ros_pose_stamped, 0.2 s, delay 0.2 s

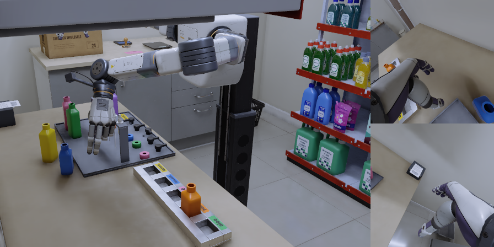R 492 -434 325, 0 0 -100, 100 0 0, 96, tips 15 -12 123, 21 106 124, 4 106 125, -13 107 122, -28 104 102. L 592 303 135, 20 -4 -98, -21 -98 0, 75, tips 15 -2 124, 24 -92 125, 6 -92 125, -10 -40 66, -21 -39 59. Base. Camera 792 1346 640, -40 -83 -39, -90 43 1
right_pose: {position: {x: 0.4918, y: -0.4342, z: 0.3248}, orientation: {x: 0.707, y: 0.707, z: -0.001, w: 0.000}}
right_gripper: {position: 0.0960}
right_thumb: {thumb_x: 0.0150, thumb_y: -0.0120, thumb_z: 0.1231}
right_index: {index_x: 0.0211, index_y: 0.1056, index_z: 0.1242}
right_middle: {middle_x: 0.0040, middle_y: 0.1063, middle_z: 0.1253}
right_ring: {ring_x: -0.0125, ring_y: 0.1067, ring_z: 0.1216}
right_little: {little_x: -0.0281, little_y: 0.1044, little_z: 0.1022}
left_pose: {position: {x: 0.5917, y: 0.3026, z: 0.1352}, orientation: {x: 0.989, y: -0.104, z: 0.104, w: 0.009}}
left_gripper: {position: 0.0752}
left_thumb: {thumb_x: 0.0150, thumb_y: -0.0015, thumb_z: 0.1242}
left_index: {index_x: 0.0237, index_y: -0.0915, index_z: 0.1254}
left_middle: {middle_x: 0.0061, middle_y: -0.0919, middle_z: 0.1250}
left_ring: {ring_x: -0.0098, ring_y: -0.0403, ring_z: 0.0657}
left_little: {little_x: -0.0210, little_y: -0.0387, little_z: 0.0592}
base: {forward: 0.0000, left: 0.0000, turn_left: 0.000}

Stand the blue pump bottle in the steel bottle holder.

right_pose: {position: {x: 0.4917, y: -0.4342, z: 0.3248}, orientation: {x: 0.707, y: 0.707, z: 0.000, w: 0.000}}
right_thumb: {thumb_x: 0.0149, thumb_y: -0.0120, thumb_z: 0.1231}
left_pose: {position: {x: 0.6456, y: 0.2186, z: 0.1310}, orientation: {x: 0.989, y: -0.144, z: 0.023, w: 0.003}}
left_gripper: {position: 0.0755}
left_thumb: {thumb_x: 0.0149, thumb_y: -0.0015, thumb_z: 0.1242}
left_index: {index_x: 0.0237, index_y: -0.0923, index_z: 0.1255}
left_middle: {middle_x: 0.0061, middle_y: -0.0921, middle_z: 0.1250}
left_ring: {ring_x: -0.0099, ring_y: -0.0404, ring_z: 0.0658}
left_little: {little_x: -0.0207, little_y: -0.0386, little_z: 0.0591}
base: {forward: 0.0000, left: 0.0001, turn_left: 0.000}
